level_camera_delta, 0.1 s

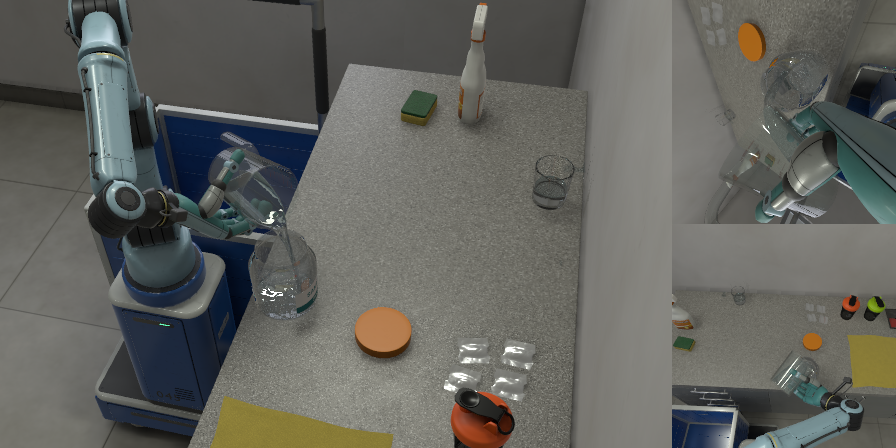R -182 993 1109, 69 -13 71, 28 95 -10, 114, tips 18 -15 146, 25 128 147, 5 115 150, -16 115 145, -33 114 127. Camera 2123, -2 70 71, 100 3 0

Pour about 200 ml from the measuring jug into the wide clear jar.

R500499500501500501489t503536506i499481505m501489500r500499500
